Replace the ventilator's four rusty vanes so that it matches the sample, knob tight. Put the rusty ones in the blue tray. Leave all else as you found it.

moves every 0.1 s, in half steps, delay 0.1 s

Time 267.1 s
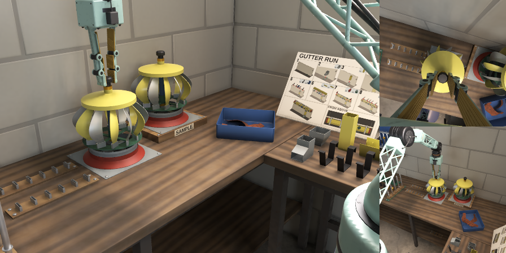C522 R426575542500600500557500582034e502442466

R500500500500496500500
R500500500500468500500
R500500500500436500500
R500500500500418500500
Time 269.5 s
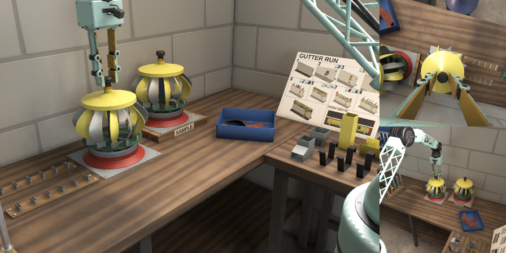C522 R426575542500600500447500415042e502442466

R500500500500414500500
R500500500500416500500
R500500500500416500500
R500502500500416500500
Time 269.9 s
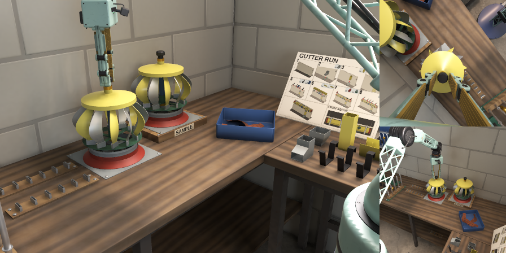C522 R426574542500600500507500400042e502442466

R500500500500414500500
R500498500500414500500
R500500500500414500500
R500500500500416500500
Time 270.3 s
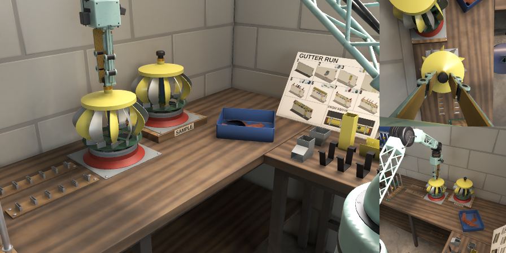C522 R426575542500600500557500418042e502442466

R500500500500432500500
R500500500500464500500
hold
R500500500500500500500
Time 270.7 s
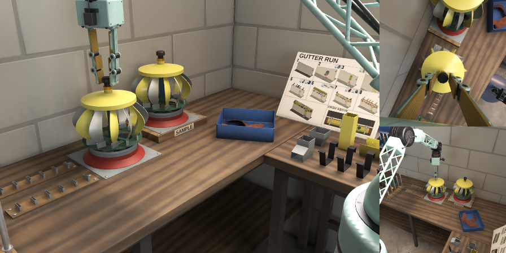C522 R426575542500600500592500460043e502442466

R500500500500500500480
hold
hold
hold
hold
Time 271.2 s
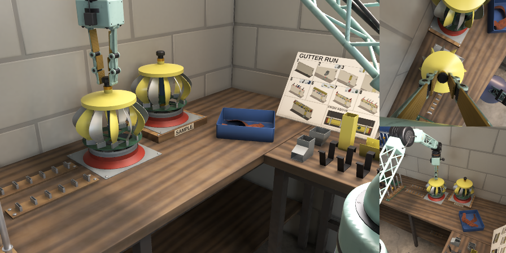C522 R426575542500600500592500461034e502442466

hold
R500500500500516500500
R500500500500548500500
R500500500500576500500
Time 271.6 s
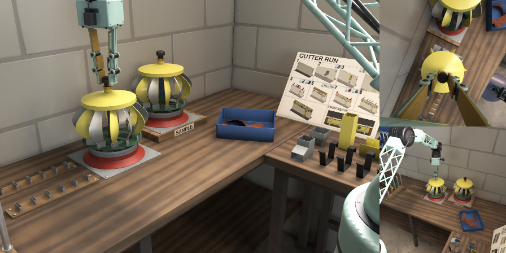C522 R426575542500600500588500453033e502442466

R498500501500586500500
R498500501500586500500
R500500500500584500500
R500500500500584500500
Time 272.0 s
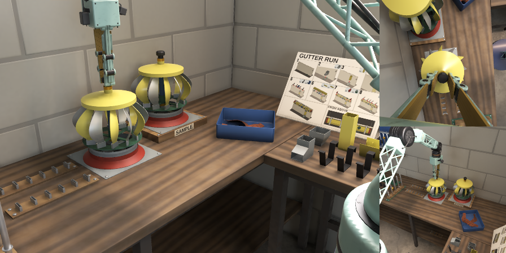C522 R426575542500600500545500411033e502442466

R500500500500586500500
R498500501500586500500
R498500501500584500500
R498500501500584500500
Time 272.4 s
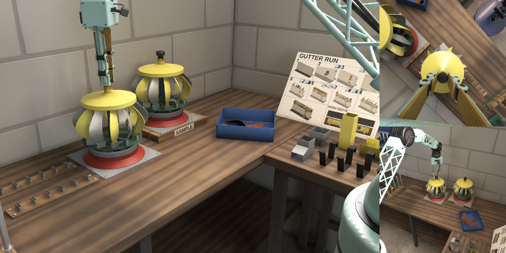C522 R426575542500600500485500401033e502442466

R500500500500586500500
R500500500500586500500
R500500500500586500500
R498500501500584500500
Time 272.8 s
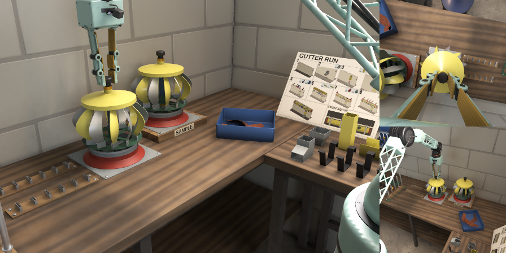C522 R426575542500600500430500429033e502442466

R498500501500584500500
R498500501500586500500
R500500500500586500500
R500500500500584500500
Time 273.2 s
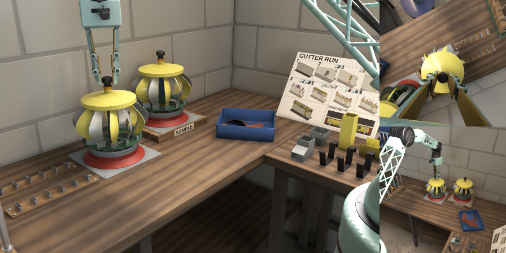C522 R426575542500600500401500483033e502442466

R500500500500584500500
R498500501500586500500
R498500501500586500500
R498500501500586500500
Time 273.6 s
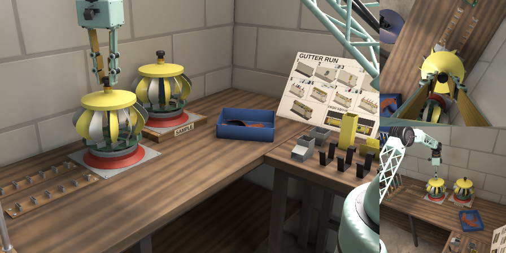C522 R426575542500600500410500543033e502442466

R500500500500584500500
R500500500500584500500
R500500500500586500500
R498500501500586500500
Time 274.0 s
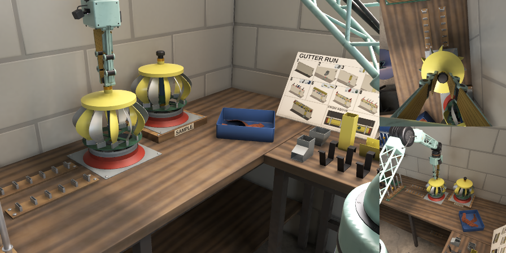C522 R426575542500600500452500588033e502442466

R498500501500586500500
R498500501500586500500
R500500500500586500500
R500500500500586500500
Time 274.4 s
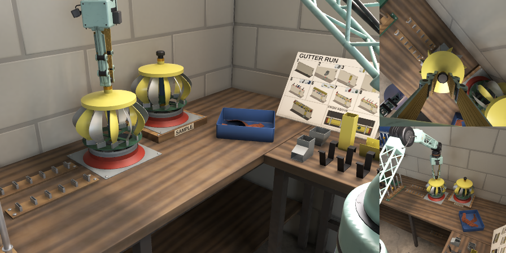C522 R426575542500600500512500599033e502442466

R498500501500582500500
R500500500500558500500
R500500500500528500500
hold
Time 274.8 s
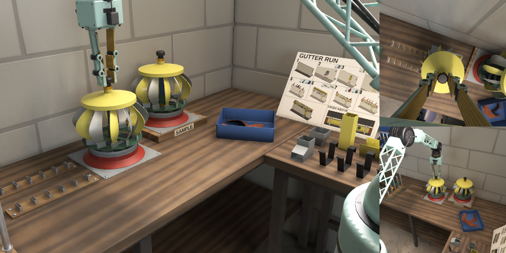C522 R426575542500600500554500584034e502442466

hold
R500500500500504500518
hold
hold
hold
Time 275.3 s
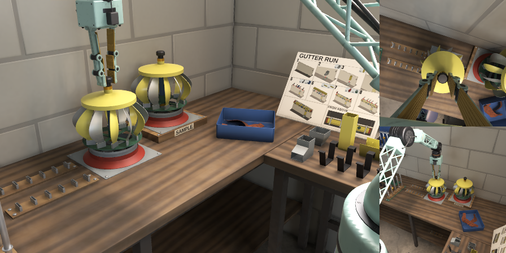C522 R426575542500600500555500583040e502442466

hold
hold
R500498500
R500488500
R502472499
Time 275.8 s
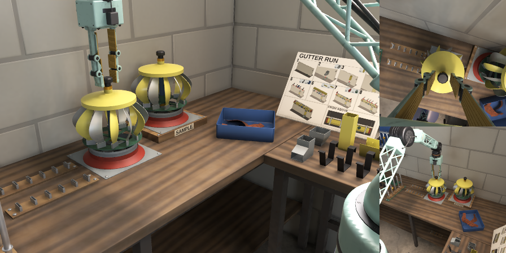C522 R426575542500600500556500583052e502442466

R506454491
R512442482
R527440462
R540444442
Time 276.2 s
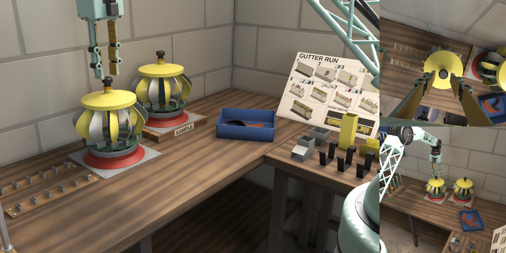C522 R427567541500600500556500583052e504438463

R548450432
R544452435
R535464449
R525476466
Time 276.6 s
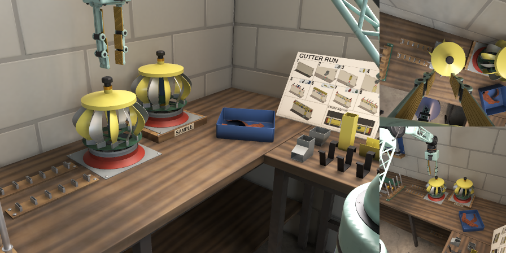C522 R436556528499600501556499583052e514423451

R511490485
R504498495
hold
hold
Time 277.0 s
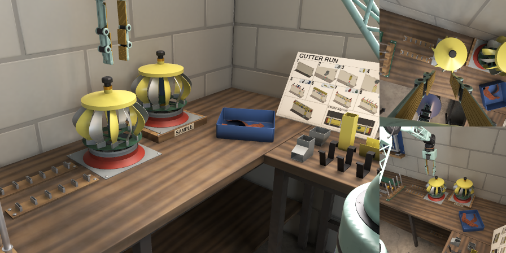C522 R439552523499600501556500583052e517419448

hold
hold
hold
hold
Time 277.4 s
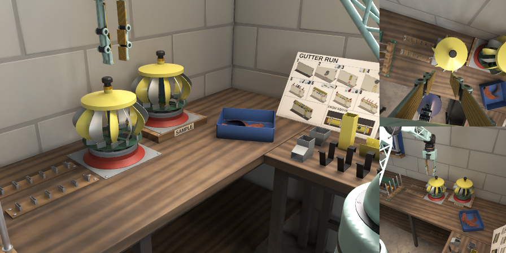C522 R439552523500600500556500583052e516420448

hold
hold
hold
hold
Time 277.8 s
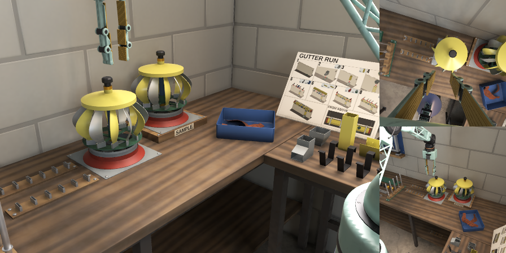C522 R439552523500600500556500583052e516420448

hold
hold
hold
hold
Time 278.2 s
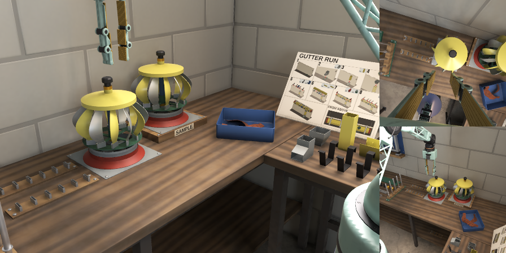C522 R439552523500600500556500583052e516420448

done
